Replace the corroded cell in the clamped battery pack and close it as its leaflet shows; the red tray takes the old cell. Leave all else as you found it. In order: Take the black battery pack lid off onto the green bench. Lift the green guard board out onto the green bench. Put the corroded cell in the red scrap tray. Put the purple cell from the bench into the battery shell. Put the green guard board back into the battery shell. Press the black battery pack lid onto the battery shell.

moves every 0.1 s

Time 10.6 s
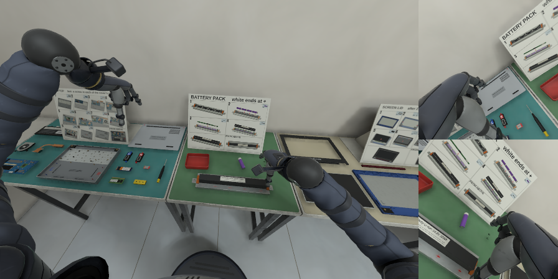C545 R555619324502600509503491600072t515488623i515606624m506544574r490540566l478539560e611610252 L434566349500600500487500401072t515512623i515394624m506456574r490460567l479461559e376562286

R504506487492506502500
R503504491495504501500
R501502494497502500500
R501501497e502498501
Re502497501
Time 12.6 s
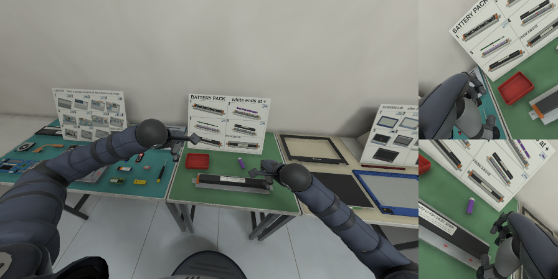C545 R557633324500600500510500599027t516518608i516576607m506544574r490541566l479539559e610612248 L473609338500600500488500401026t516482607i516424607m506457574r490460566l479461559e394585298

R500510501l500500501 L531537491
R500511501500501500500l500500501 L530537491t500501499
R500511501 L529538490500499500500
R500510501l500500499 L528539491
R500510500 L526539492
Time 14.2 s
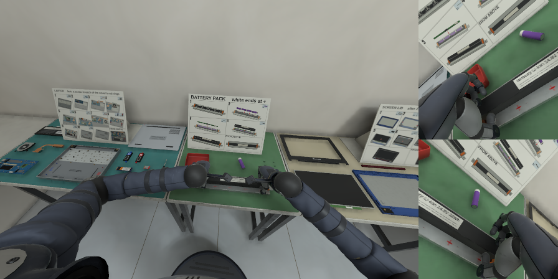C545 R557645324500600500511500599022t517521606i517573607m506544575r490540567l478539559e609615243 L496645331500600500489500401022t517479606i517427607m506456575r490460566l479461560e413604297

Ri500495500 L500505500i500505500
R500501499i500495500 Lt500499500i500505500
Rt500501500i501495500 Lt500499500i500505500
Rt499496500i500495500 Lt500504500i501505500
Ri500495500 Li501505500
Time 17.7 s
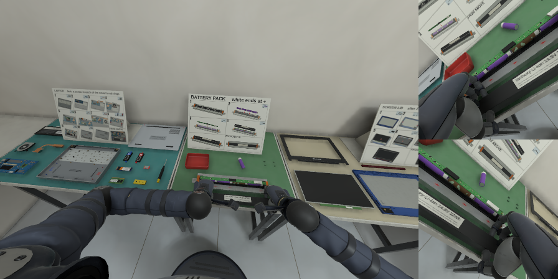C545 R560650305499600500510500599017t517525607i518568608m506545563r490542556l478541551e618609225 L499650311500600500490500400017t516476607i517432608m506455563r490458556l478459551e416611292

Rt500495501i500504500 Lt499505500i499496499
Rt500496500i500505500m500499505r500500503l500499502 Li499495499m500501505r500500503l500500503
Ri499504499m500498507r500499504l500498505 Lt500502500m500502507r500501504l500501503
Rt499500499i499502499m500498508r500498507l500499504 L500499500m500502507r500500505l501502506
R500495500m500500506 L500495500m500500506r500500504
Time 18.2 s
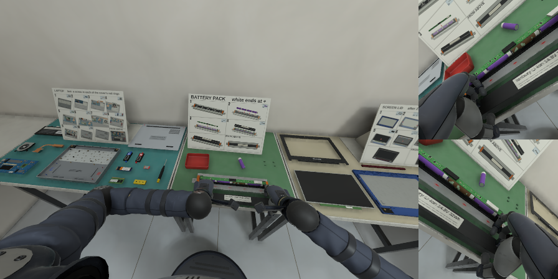C545 R560650305499600500510500599022t517520607i517573608m506543571r490540562l478540555e618609225 L499650311500600500490500400022t516480607i516427608m506457570r490458561l479460556e416611292

R500490500m500501504r500499505l501500502 L500490500m500499504r500500503l500500503
R500485500r500500502 L500485500m500499503l500500502
R499481503t501505500i500496500r500500502l501499504 L499482503t501495500i501504500r500502504l500500502
R497481518i500495500m500500501 L497481518i501505500e497487512
R494484534i501495500 L494483534i501505500
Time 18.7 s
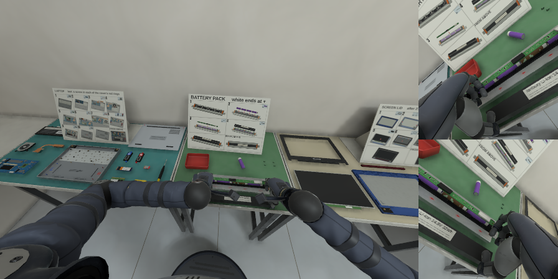C545 R559641311499600500510500599017t517525607i517569608m506544574r490540566l479539559e617609231 L498641317500600500490500400017t517476607i517431608m506456574r490460566l479461559e416609296

R492494543i500496500 L492494544500501500500t500497500i500504500
R492505542t500501500 L492506542
R495510526t500502500 L495511526t500498500
R498510507t500499499i500498499 L499512507t500502500i500501500
R501509499t500502499i500496499m500500497r500501498l500500498 L500510499t500499499i501504499m500500498r500499498l500500499
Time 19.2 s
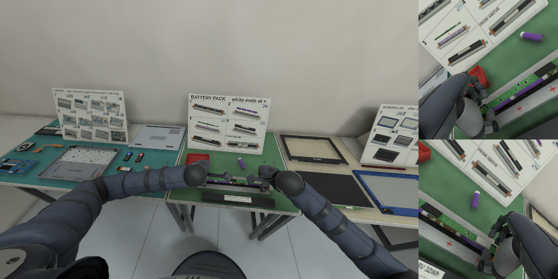C545 R557643324500600500510500599013t517527606i517566608m506544574r490540566l479539560e610614243 L496644331500600500489500401013t517473607i517434608m506456574r490460566l479461559e413604297

R501507499t500500499i500499500m500500499r500501500l500500499 L500506499t500500499i500501500m500500501r500499500l500501500
Rt500503499i500498499m500500499r500500499l500500499 L500503500t500497499i500503499m500500499r500500499l500500499
Rt501500501i500502501m500500502r500500501l500500501 Lt500499500i499498500m500500501r500500501l501500501
hold
Rt500503501i500497501r500500501 Lt500497501i500503501
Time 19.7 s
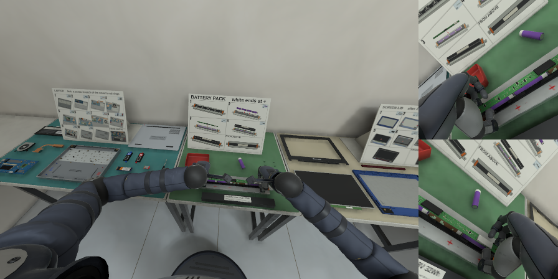C545 R557645324500600500510500599011t518528606i518566608m506543574r490540566l479539559e610615242 L496646331500600500489500401011t517472606i517435607m506457574r490460566l479461559e413605297

Rt500505500i500495500 Lt500496501
Lt501496500i501505500
Rt500503500i501495500 Lt501496500i501505500
Ri501495500 Lt500498500i500505500
Rt500502500i501495500 Lt500498500i500505500
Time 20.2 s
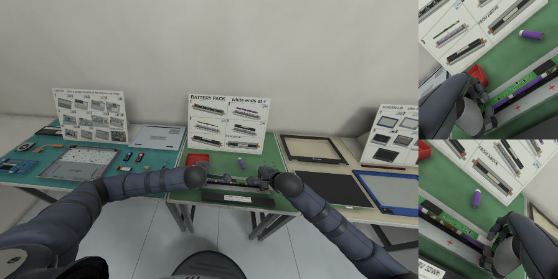C545 R557645324500600500510500599003t517533607i519558608m506543574r490540566l478539559e610615242 L496645331500600500489500401003t518467607i518442608m506457574r490459566l479461560e413605297

Rt500501500 Lt500502499i500501499
Rt500501498i500498498m500500499r500500499 Lt500499498i500502498m500500499r500500498l500500499
Rt500502497i500496497m500500497r500500497l501500497 Lt500498498i501503497m500500497r500500497l500500497
R500499499 L500499500t500497499i501504498
R500497499t501504498i501495498m500500497r500500497 L500497500m500500497r500500497l501500497
R500495500m500500497r500500497l500500498 L500494500m500500497r500500497l501500498
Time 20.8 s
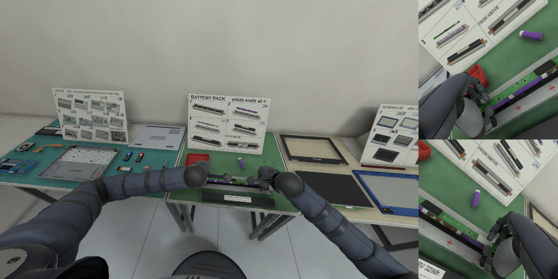C545 R557645324500600500510500599002t518533606i518558608m506544571r490540563l479539557e610615242 L496645331500600500489500401002t518466606i519442608m506457571r490460563l479461557e413605297

R500493500m500500497l500500498 L500493500m500500497l500500498
R500491500m500500497r500500497l500501498 L500491500m500500497r500500497l500500498e500495505
R500490500 L500490500
R499493500t500503498m500500497r500501498l500501498 L500494499m500500497r500499498l500499498
hold
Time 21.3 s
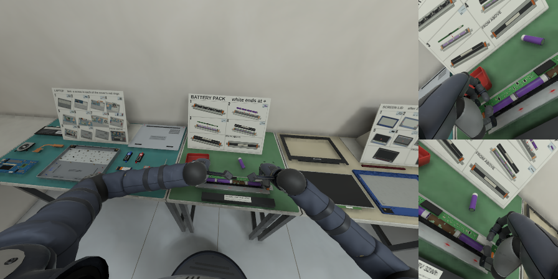C545 R557640324500600500510500599002t518533606i519558608m506544566r490541559l479540554e610614244 L496641331500600500489500401002t518466606i519442608m506456566r490459559l479460553e413603298

hold
Rm500501499r500501499l500501499 L500500500m500499499r499499498l500499499
R499500498 L499499499
R497498492 L497498493
R494497484500501499500e502499496 L494497484
R489499474 L489499474
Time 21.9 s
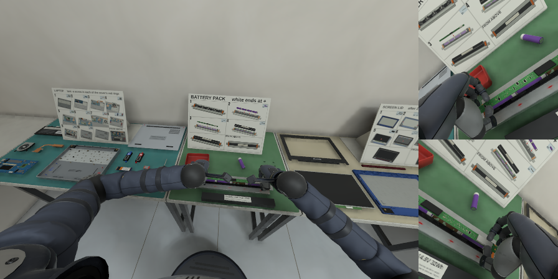C545 R555640321500600500511500599003t518533606i519558608m506545565r490542558l478541552e610614243 L494640327500600500489500401002t518466606i519442608m506456565r490458557l478459552e411603297

R486502468 L487503468
R486509468 L487510468
R489515473 L489515473e487505486
R493515484 L493515484
R498512495 L498513495
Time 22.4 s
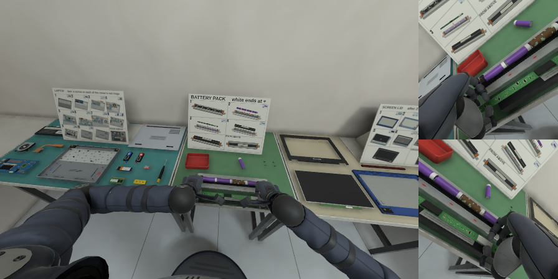C545 R550644307500600500511500599003t518533606i519558608m506545565r490542558l478541552e610616234 L488644314500600501489501401002t518466606i519442608m506456565r490458557l478459552e405606290

R500508500 L500509500
R500505500t500503499i501496498 L500505501i500503499
R500502500t500501499i500499499 L500503500t500499500i500501500
Rt500499500i500501500 Lt500501500i500499500
Rt500497500i500502500 Lt500503501i500498500
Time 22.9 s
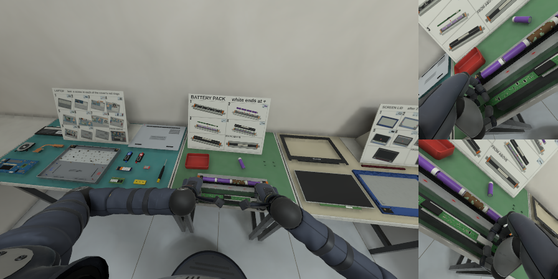C545 R549647306500600500511500599003t518533606i519558608m506545565r490542558l478541552e609617233 L488648313500600500489500401002t518466606i518442608m506456565r490458557l478459552e404607289

Rt500496501i500504500 Lt500504501i500496500
Rt500495500i499505500 L500501500t500505500i500495500
Rt500498500i499507500m500499504r500500502l501498502 Lt500503500i499495500m500501504r500501504l500501503
Ri499504500m500500506l500498503 Lm500500506
Rm500500506r500499506l500499502 Lm500500506
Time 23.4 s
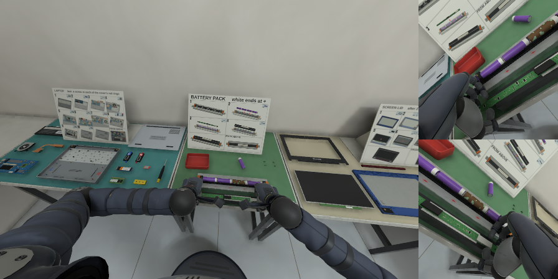C545 R549647306500600500511500599011t518528607i518565608m506544567r490542559l479540553e609617233 L488648313500600500489500401011t517472606i518436608m506456567r490459559l478460554e404607289

Rm500500505l500500502 Lm500500505r500500502l500500502
Rm500499504r500499505 Lm500501504r500500502
Rl500500502
Lr500500502l501500502
Rl500500502 Lr500500502
Lr500500502
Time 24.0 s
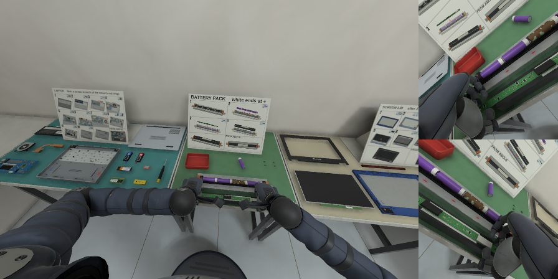C545 R549647306500600500511500599010t518529607i517566608m506543574r490540566l478540558e609617233 L488648313500600500489500401011t518472607i517435608m506457574r490459564l478460558e404607289

Rl500500502 Lr500500502l500500501
R500497500l501499502 L500497500
R500493500l501500501 L500493500r500501501l500501501
R500489500 L500489500
R503487500 L503487501t500503500i500497500
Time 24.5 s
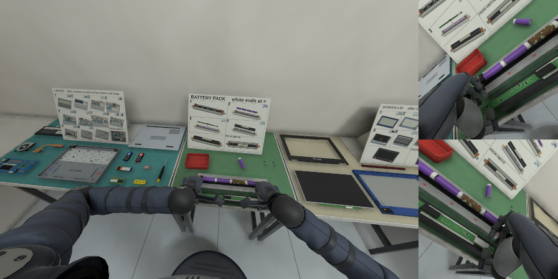C545 R550644306500600500511500599010t518529607i517566608m506543574r491540566l479539559e609616234 L488645313500600500489500401011t518472607i517435608m506457574r490460566l478461559e405607290

R518489498 L519488506l501500501
R536493496 L537491511e540506520
R545499495 L547495513e548505521
R545502495 L548497514e548505517
R536505496 L546498514e547503513
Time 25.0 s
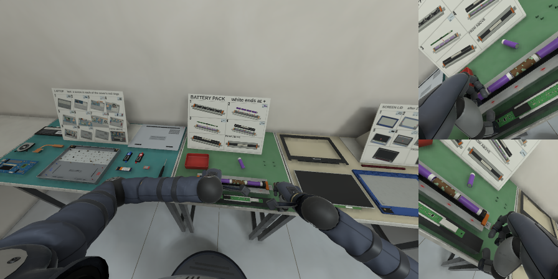C545 R569642304500600500511500599010t518529607i517566608m506543574r491540566l479539559e623601225 L509641319500600500489500401015t518475607i517432608m506457574r490460566l479461560e424609299

R524506497 L544499514e545501511
R512504499 L545500514e544499508
L544502513e542498505
R501500500 L537503511e534497503
L526504508
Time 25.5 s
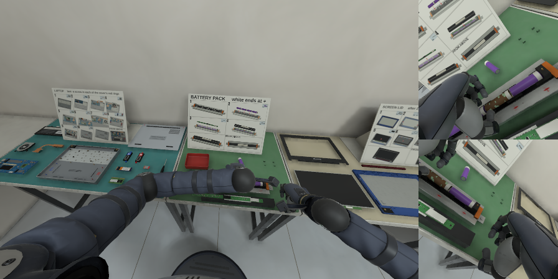C545 R574643304500600500511500599010t518529607i517566608m506543574r491540566l479539559e628593221 L532642326499600500489500401015t518475607i517432608m506457574r490460566l479461560e448608302

L513503504
hold
hold
hold
L500505500
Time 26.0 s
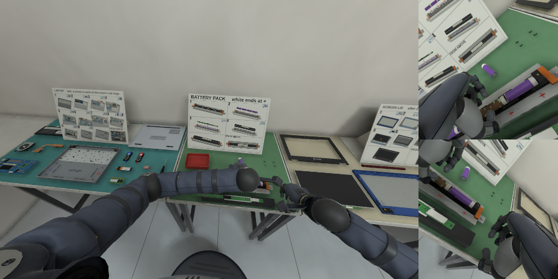C545 R574643304500600500511500599010t518529607i517566608m506543574r491540566l479539559e628593221 L534643327500600500489500401015t518475607i517432608m506457574r490460566l479461560e451608302

L500511500
L499513500
L499511500t500495500i500504500
L500507500i500505500
L500504500i500505500
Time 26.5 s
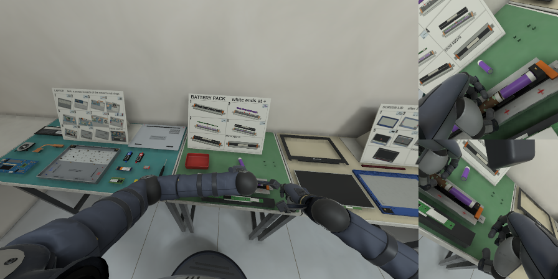C545 R574643304500600500511500599010t518529607i517566608m506543574r491540566l479539559e628593221 L534648327500600500489500401009t518471607i518436608m506457574r490460566l479461560e451610301

Lt500498500i501505500
Lt500498500i501505500
Li501505500
Lt500501499i500501499
Lt500498498i500503498m500500499r500499499l500500498
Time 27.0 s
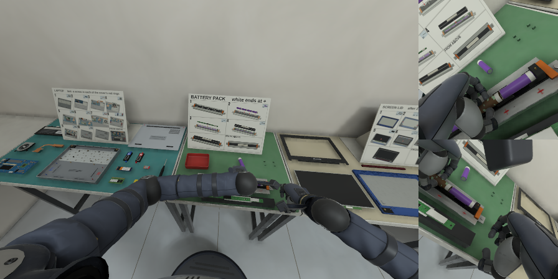C545 R574643304500600500511500599010t518529607i517566608m506543574r491540566l479539559e628593221 L534649327500600500489500401007t518470607i518440608m506457574r490460566l479461560e451610301

Lt500495497i500505497m500500497r500500497
L500497500i501505497l501500497
L500494500t500494498i501507497m500500497r500500497
L500491500m500500497r500500497l501499497
L500488500m500500497r500500497
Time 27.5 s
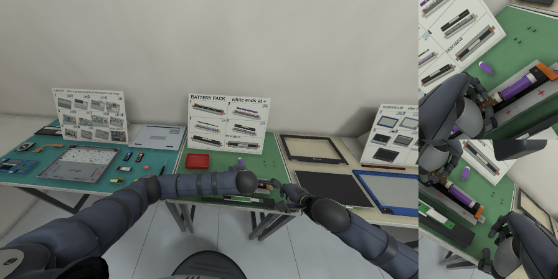C545 R574643304500600500511500599010t518529607i517566608m506543574r491540566l479539559e628593221 L534646327500600500489500401004t517468606i518440608m507457569r490460562l479460556e451609301

L500486500t501495498m500500497r500500497l500500498
L500486500m500500497r500499497l500500498
L500491499e501495504
Lm500500497r500499497l500499498
hold
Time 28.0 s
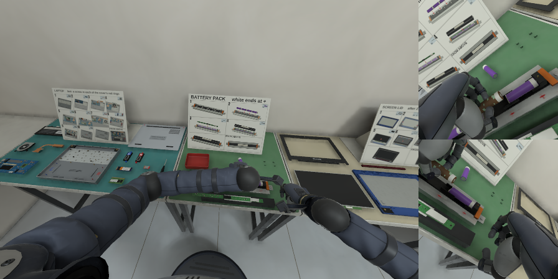C545 R574643304500600500511500599010t518529607i517566608m506543574r491540566l479539559e628593221 L534641327500600500489500401004t518468606i518440608m507457565r490459558l479459553e452607303

hold
R496496505500495500500t499497500i499503500 L490498507500506500500m500499499r500499499l500499499
R492493512500490500500 L479497513500512500500
R487493520500487500500 L472498517500516500500
R484494526500484500500 L470499519499518500500m500499499r499498499
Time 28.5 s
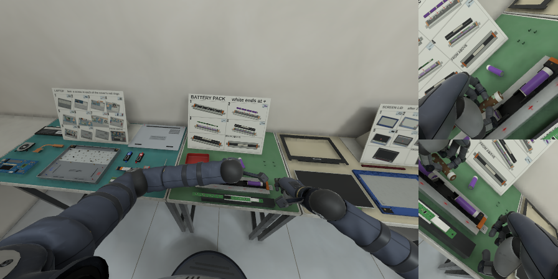C545 R570641310500600500495500600015t517526607i517568608m506543574r491540566l479539559e628595226 L525641333499600500470500404005t518468606i518440608m507456563r490458556l478458551e440605305

R483496528500482500500 L470499520499518499500e454485504
R483499529500482501500 L471500520500518499500
R483500529500482501500 L470501519500519500500
R483500528500482500500 L470502519500519500500
R482500528501482500500 L470502519500518500500
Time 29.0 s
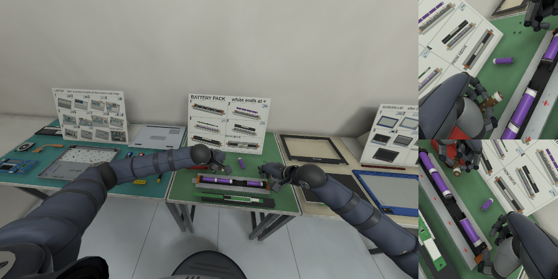C545 R562641324500600499464501593015t517526607i517569608m506543574r491540566l479539559e623600242 L511641342500600500441500419005t518468606i518440608m507455563r490457556l478458551e417597305

R482501528501483500500 L470502519500518500500
R483502528500483500500 L470502519500518500500
R483503528500482501500 L470503519499518499500
R483503529501482501500 L470503520500518499500
R483504528501482500500 L470503519500518500500
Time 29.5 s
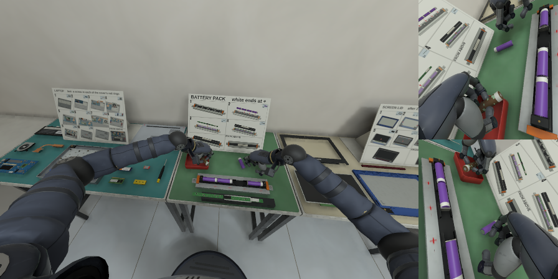C545 R551642342500600500432500574015t517526607i517569608m506543574r491540566l479539559e614603259 L492643354500600500416500446005t518468606i518440608m507455563r490457556l478458551e403588303

R483505528500482500500 L473505517500517500500
R484507528500482500500 L478506514500515500500e495492501
R484510526501483500500 L488503508500509500500
R486512522501481500500
R492508513501471500500 L500500500
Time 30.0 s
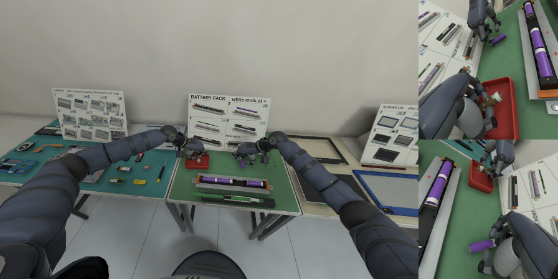C545 R543647355500600500413500548015t517526607i517569608m506543574r491540566l479539559e601602276 L485644359500600500407500462005t518468606i518440608m507455563r490457556l478458551e401584303

R498503504500461500500
R500500500500457500500
R500499500501459500500
R500499500501475500500
R500499500500491500500 L500499499
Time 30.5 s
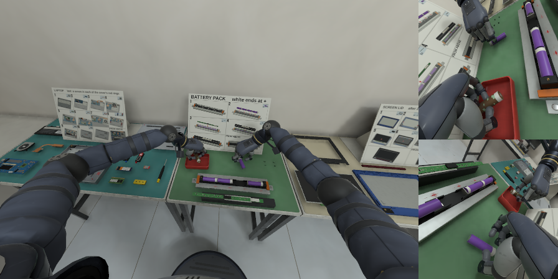C545 R542647356500600500402500482015t517526607i517569608m506543574r491540566l479539559e590595289 L485645359500600500408500462005t518468606i518440608m507455563r490457556l478458551e401584303

hold
hold
R500506499 L500507499
R500512499 L500514498
R500513499 L500516498
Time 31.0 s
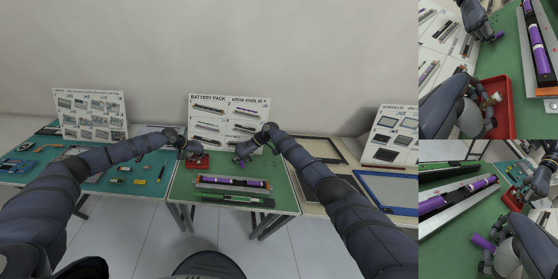C545 R542650356500600500402500482015t517526607i517569608m506543574r491540566l479539559e588596290 L485648359500600500408500462005t518468606i518440608m507455563r490457556l478458551e401586303

R500511500t501504500i501495500 L501513498
R501507500t501505500i501494500 L501510499
R501504500 L500506500t500496498i501506497
Ri500494500 Lt500499499i500502499
Rt500501500i501494500 Lt500501500i500499500
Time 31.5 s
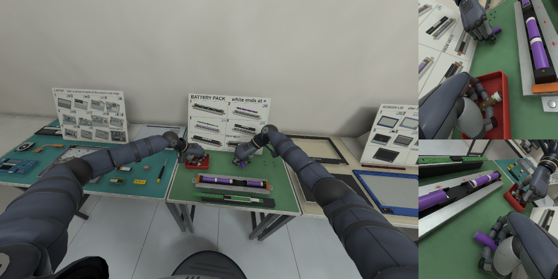C545 R543653356500600500402500482007t518531607i518562609m506543574r491540566l479539559e587597290 L485652359500600500408500462006t518468606i518439608m507455563r490457556l478458551e402588302

Rt500501500i500499500 Lt500503500i500498500
Rt500500499i501498498 Lt500504501i500497500
Rt500502498i500497497m500500498r500500498l500500498 Lt500505500i500496499
Rt500504497i501494496m500500497r500500497 Lt499503500i499495500m500501505r500502504l501502503
R500497500m500500497l500500497 Li499497500m500501506r500501503l500501503
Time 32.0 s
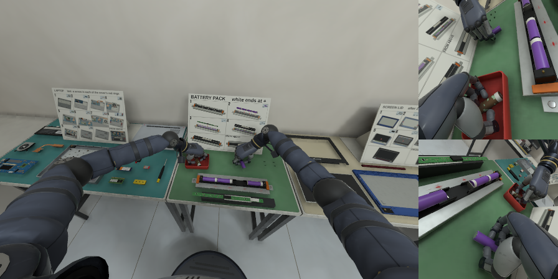C545 R543653356500600500402500482005t518532605i518560607m507543572r491540564l479540557e587597290 L485652359500600500408500462014t518474607i517434608m507456565r490458558l478459553e402588302

R500494500t500505498i501493498m500500497r500500497 Lm500500506r500502507l501502506
R500490500m500500497r499500497l501501498 Lm500500506r500500504l500501503
R500487499m500500497l501501498 Lm500500505r500500504l500500503
R499484500m500500497r500500497l500501498 Lm500501504r500500502l500500502
R499485500 Lr500500503
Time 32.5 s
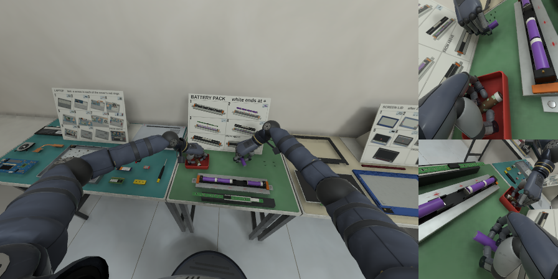C545 R542647356500600500402500482004t518532606i518560609m507543567r490540560l479541554e589596290 L485652359500600500408500462014t517474607i517433608m507457573r490459564l478460558e402588302

R500490500m500500497r500501497l500500498 Lr500500503
Lr500501503l501500501
Ri501493496m500500497l500501498 Lr500501503
Lm500500501
R499500499500503500500m500501498r500501499 L500499500
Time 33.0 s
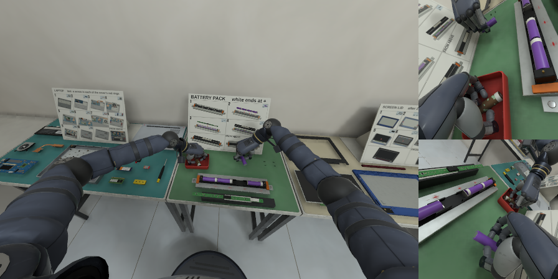C545 R542645356500600500402500482004t518532606i518560608m507543564r490541557l478542552e589595290 L485652359500600500408500462014t517474607i517433608m507457574r490460568l479461559e402588302

R500500500500520500500 L500496500
R501500500500538500500e527513474 L500493500
R501500499500546500500m500501500r499501499l500500499 L500489499r500500499
R500499499500547500500 L500486499r500500498
R499499499501547500500 L500484500
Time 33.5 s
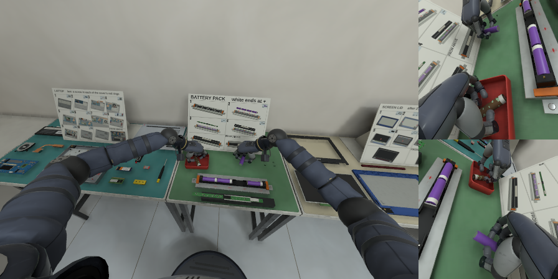C545 R543645356501600499416501554005t518533606i518560608m507545563r490543556l478542551e600601278 L485647359500600500408500462014t517474607i517433608m507457574r490460567l479461559e400586303

R498499498501545500500 L500483498500499500500t500499500i500501500
R497496491500535501500 L501486489500492500500t500497499i500503499m500500499r500500499
R496492484500524501500 L501491478500485500500t500499500i500501500m500499500
R494493479500518500500 L502495472500483500500t500499500
R494496477500517499500 L502496471500482500500
